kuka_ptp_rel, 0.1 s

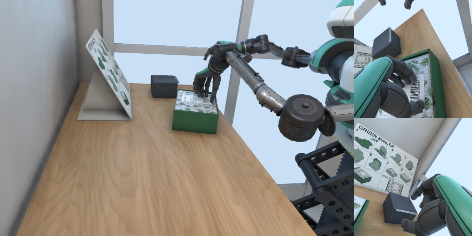R joints 57 75 -35 134 27 -63 71, 565 -249 184, 60 6 -80, 80 -14 59, 26, tips 15 19 124, 15 76 126, 7 43 74, -10 40 66, -21 39 60. L joints 87 16 -62 81 76 -74 -8, 567 -75 90, 0 0 -100, -40 92 0, 41, tips 15 -20 124, 20 -76 126, 4 -76 126, -13 -75 122, -27 -77 109. Torso joints 179. Base. Camera 635 973 454, 4 -91 -41, -99 -8 8

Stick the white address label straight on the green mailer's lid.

R: PTP_REL {A1 0.02, A2 -0.09, A3 -0.04, A4 -0.01, A5 -0.05, A6 -0.06, A7 -0.03}
R: GRIP(25.6)
L: PTP_REL {A1 1.14, A2 0.44, A3 1.11, A4 0.19, A5 0.94, A6 -1.62, A7 0.01}
L: GRIP(60.1)
L: SET_thumb({thumb_x 0.1, thumb_y -1.6, thumb_z 0.3})
L: SET_index({index_x 0.7, index_y 2.4, index_z 0.5})
L: SET_middle({middle_x -0.4, middle_y 1.2, middle_z 0.0})
